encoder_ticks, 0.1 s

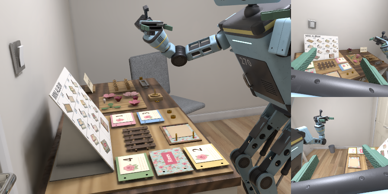R joints 90 30 -21 87 -53 84 -48, 519 -135 382, -17 98 -9, 98 18 9, 110. L joints 40 55 67 132 -72 86 4, 324 414 432, 85 -52 -8, -52 -85 -1, 110. Torso joints 395. Base. Camera 870 1245 482, -18 -94 -29, -98 21 -7
3068,2391,1811,3040,1440,3004,1504,110,2500,2670,2809,3550,1227,3024,2093,110,395,0,0,2048

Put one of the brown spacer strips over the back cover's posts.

3069,2390,1810,3040,1439,3004,1505,110,2500,2670,2810,3548,1228,3024,2092,110,395,0,1,2048
